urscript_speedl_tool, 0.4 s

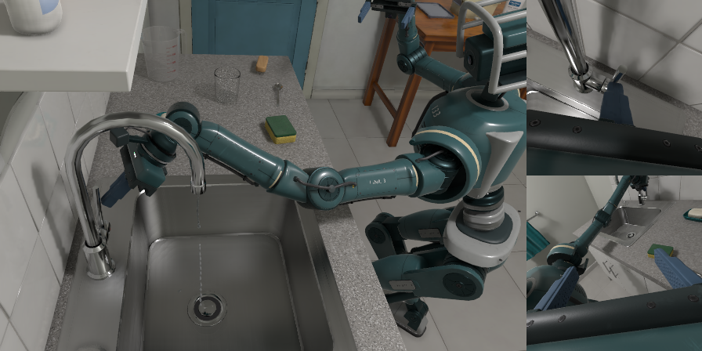R 366 407 1147, -44 30 -85, -86 13 50, 110. L -241 576 561, -65 71 -28, -39 2 92, 0. Camera 1608, 6 66 75, 100 -9 0

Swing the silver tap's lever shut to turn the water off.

speedl(in_tool([0.000, 0.000, 0.000, 0.00, 0.00, 0.00]), a=5) # right
rq_move(0) # right
speedl(in_tool([0.018, 0.004, 0.010, 0.00, 0.00, 0.00]), a=5) # left
rq_move(254) # left
